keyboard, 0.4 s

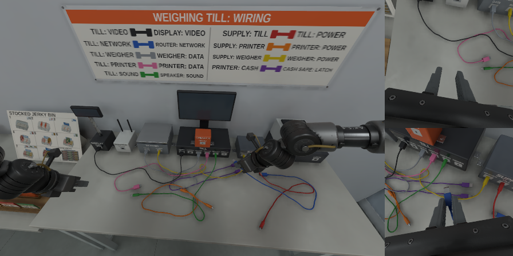R 203 550 373, -28 86 41, 83 0 56, 14. L -424 530 275, 7 91 41, 99 0 -17, 30. Base. Head 0 42. Camera 680, 0 67 74, 100 0 0

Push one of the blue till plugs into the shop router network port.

R> x7 L> a1 s1 B 0 0 10.4
